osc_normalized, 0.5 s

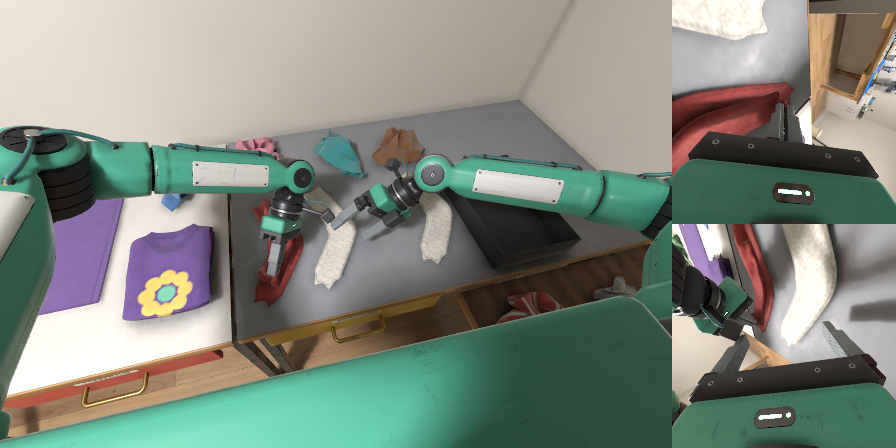R 481 -132 881, -2 74 -67, 11 -67 -74, 109. L 440 55 842, -63 37 -69, -59 35 73, 3. Base. Head -12 54. Camera 127 -17 1415, 57 -12 -81, -21 -98 0

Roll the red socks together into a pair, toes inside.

[0.000, 0.000, 0.000, 0.000, 0.000, 0.000, -0.98, 0.039, -0.024, -0.066, 0.096, 0.156, -0.003, 0.93, 0.000, 0.000, 0.000, 0.000, 0.000]
